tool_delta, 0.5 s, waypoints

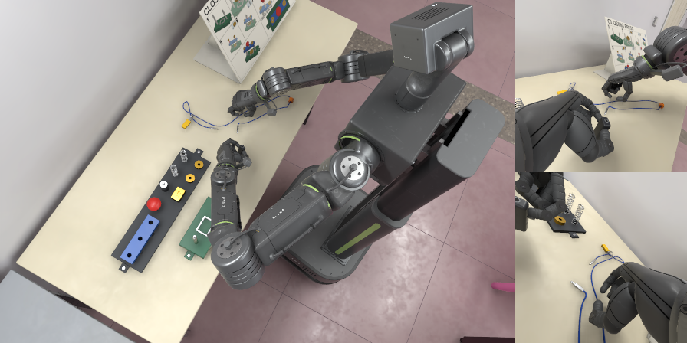R 46 1266 662, 0 100 -9, -100 1 6, 6, tips 15 25 90, 15 53 92, 6 36 62, -8 34 55, -17 33 50. L 48 1217 522, 60 68 42, 61 -5 -79, 7, tips 15 -25 91, 16 -50 93, 5 -38 52, -9 -36 47, -18 -35 43. Base. Camera 1292, 7 94 35, 100 -8 0

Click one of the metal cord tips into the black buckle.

R506512502499490500501t500500501i500500500m500501499r500500499l499500499 L501500500500500500493t501490495i501510494m500500500r500500500l500500500 B500500500
